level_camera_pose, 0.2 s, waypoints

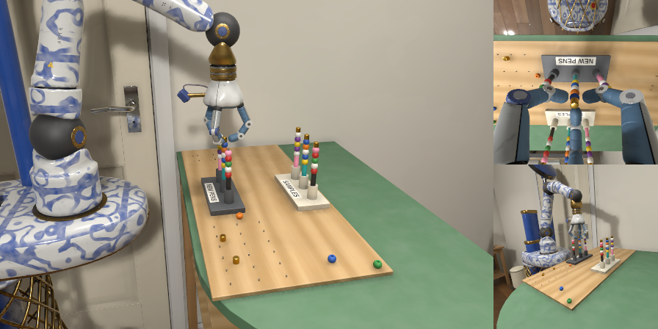R -51 295 877, 0 100 -1, 29 1 96, 23, tips 0 -21 132, 17 10 132, -16 9 132. Base. Camera 446, 0 37 93, 100 -1 0
R487574469500600499529501596023t500500500i500500500m500500500 B500500500

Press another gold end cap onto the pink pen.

R487574469500600499529501596028t500498500i502501500m497501501
